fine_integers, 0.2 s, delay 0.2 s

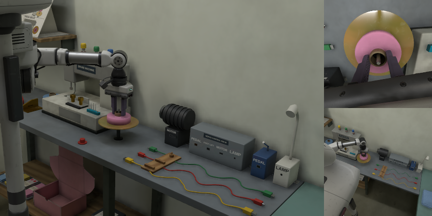R 719 16 122, 0 -2 -100, -16 99 -2, 35. Base. Camera -464 -1099 708, 75 57 -33, 61 -79 5
71877,1589,12157,2467,-31315,256,3457,0,0,0

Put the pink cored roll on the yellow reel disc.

71877,1589,12257,2361,-31322,248,5057,-1,3,0
